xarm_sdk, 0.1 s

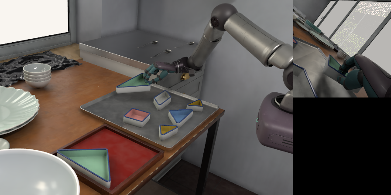R 658 -215 891, 52 34 -78, 65 43 62, 3, tips 15 39 124, 23 57 125, 7 57 126, -9 41 58, -21 40 53. Base. Camera 166 1032 1435, 33 -84 -42, -91 -40 8
arm.set_servo_cartesian([658.0, -215.1, 890.7, 141.4, 0.2, 123.6])
arm.set_gripper_position(27)
arm.move_thumb(14.6, 38.5, 123.8)
arm.move_index(23.3, 56.5, 125.2)
arm.move_middle(6.7, 56.7, 125.6)
arm.move_ring(-9.4, 40.6, 58.0)
arm.move_little(-21.1, 39.9, 52.6)
base.move(0.0, 0.0, 0.0)

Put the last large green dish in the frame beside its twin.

arm.set_servo_cartesian([650.0, -155.4, 915.5, 141.1, 0.2, 123.7])
arm.set_gripper_position(0)
arm.move_thumb(16.7, 51.0, 119.5)
arm.move_index(21.8, 48.8, 122.3)
arm.move_middle(6.0, 50.4, 122.2)
arm.move_ring(-9.4, 41.1, 57.1)
arm.move_little(-20.9, 40.3, 52.1)
base.move(-0.1, 0.0, 0.0)
